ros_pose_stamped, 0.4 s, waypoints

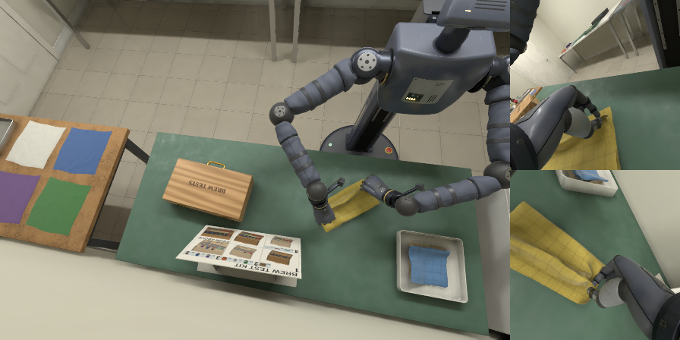R 533 -284 838, -23 -12 -97, 75 61 -25, 0, tips 16 40 123, 16 54 124, 7 45 62, -10 43 56, -22 42 51. L 392 -104 838, -16 -15 -98, 72 66 -22, 0, tips 16 -39 123, 17 -54 124, 7 -45 63, -10 -43 56, -22 -42 51. Base. Camera 782 -423 1960, -33 -15 -93, -16 98 -10
right_pose: {position: {x: 0.5327, y: -0.2836, z: 0.8376}, orientation: {x: -0.430, y: -0.894, z: 0.103, w: 0.077}}
right_gripper: {position: 0.0000}
right_thumb: {thumb_x: 0.0162, thumb_y: 0.0399, thumb_z: 0.1228}
right_index: {index_x: 0.0164, index_y: 0.0544, index_z: 0.1242}
right_middle: {middle_x: 0.0066, middle_y: 0.0451, middle_z: 0.0625}
right_ring: {ring_x: -0.0100, ring_y: 0.0431, ring_z: 0.0562}
right_little: {little_x: -0.0220, little_y: 0.0416, little_z: 0.0513}
left_pose: {position: {x: 0.3919, y: -0.1045, z: 0.8380}, orientation: {x: -0.397, y: -0.911, z: 0.100, w: 0.045}}
left_gripper: {position: 0.0000}
left_thumb: {thumb_x: 0.0155, thumb_y: -0.0389, thumb_z: 0.1229}
left_index: {index_x: 0.0171, index_y: -0.0536, index_z: 0.1239}
left_middle: {middle_x: 0.0067, middle_y: -0.0452, middle_z: 0.0631}
left_ring: {ring_x: -0.0098, ring_y: -0.0427, ring_z: 0.0563}
left_little: {little_x: -0.0219, little_y: -0.0419, little_z: 0.0509}
base: {forward: 0.0000, left: 0.0000, turn_left: 0.000}

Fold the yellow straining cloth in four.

right_pose: {position: {x: 0.5364, y: -0.2821, z: 0.8316}, orientation: {x: -0.431, y: -0.895, z: 0.087, w: 0.068}}
right_thumb: {thumb_x: 0.0161, thumb_y: 0.0459, thumb_z: 0.1208}
right_index: {index_x: 0.0174, index_y: 0.0486, index_z: 0.1221}
right_middle: {middle_x: 0.0066, middle_y: 0.0452, middle_z: 0.0625}
right_ring: {ring_x: -0.0101, ring_y: 0.0430, ring_z: 0.0562}
right_little: {little_x: -0.0215, little_y: 0.0414, little_z: 0.0518}
left_pose: {position: {x: 0.3960, y: -0.1021, z: 0.8321}, orientation: {x: -0.398, y: -0.913, z: 0.086, w: 0.037}}
left_thumb: {thumb_x: 0.0162, thumb_y: -0.0435, thumb_z: 0.1218}
left_index: {index_x: 0.0177, index_y: -0.0488, index_z: 0.1221}
left_ring: {ring_x: -0.0099, ring_y: -0.0423, ring_z: 0.0565}
left_little: {little_x: -0.0214, little_y: -0.0415, little_z: 0.0511}
base: {forward: 0.0002, left: 0.0000, turn_left: 0.000}
